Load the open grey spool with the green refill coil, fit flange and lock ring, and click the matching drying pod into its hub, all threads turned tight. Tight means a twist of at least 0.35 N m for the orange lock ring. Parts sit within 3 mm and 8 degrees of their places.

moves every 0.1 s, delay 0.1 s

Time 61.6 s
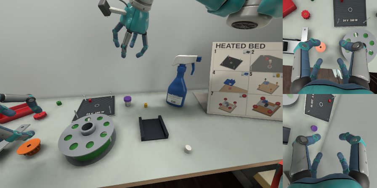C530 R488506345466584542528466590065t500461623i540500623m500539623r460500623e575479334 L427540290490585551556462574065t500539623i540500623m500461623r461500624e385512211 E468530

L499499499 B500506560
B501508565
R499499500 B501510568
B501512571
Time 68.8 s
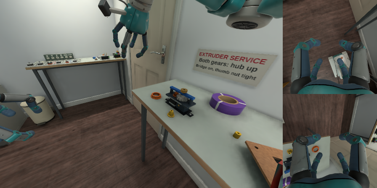C530 R488507345466584542528466590065t500461623i539500623m500539623r460500623e576479334 L427540290490585551556462574065t500539623i540500623m500461623r461500624e386512211 E468530

hold
R504503502499499499500t500495500i504500500m500504500r496500500 B500500500
R508508506498498497500i505500500m500505500
R514514510496497496500
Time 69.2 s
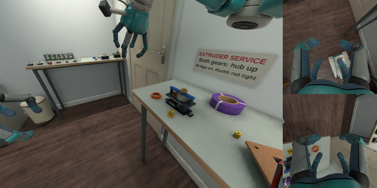C530 R489507346466585541527467590066t500460623i540500623m500540623r460500623e576479333 L428540290490585551556462574065t500539623i540500623m500461623r461500624e386512211 E468530

R519520514494496494500
R523527518492494492500
R526531521491493490500
R529533523491493490500
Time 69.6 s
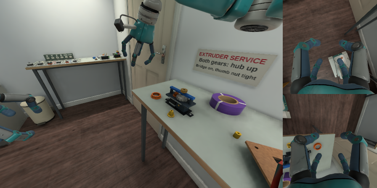C530 R496517352472591531518473595074t500456623i544500623m500544623r457500623e582481332 L427540290490585551556462574065t500539623i540500623m500461623r461500624e386512211 E468530

R529534523491493490500
R529533523491493490500
R529533523491492490500
R528533522491492490500
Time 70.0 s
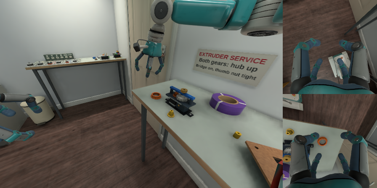C530 R507530360483597518506483598075t500456623i544500623m500544623r456500623e586484331 L427540290490585551556462574065t500539623i540500623m500461623r461500624e385512211 E468530

R526532520492493490500
R521531516494495492500
R515529511495496495500
R508525505
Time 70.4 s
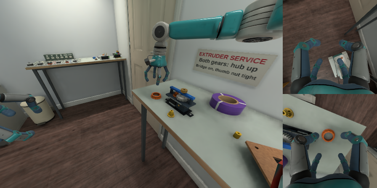C530 R520547371497600502493498600075t500456623i544500623m500544623r456500623e583488331 L427540290490585551556462574065t500539623i540500623m500461623r461500624e386512211 E468530

R503518502500499499500
R501509500
hold
hold
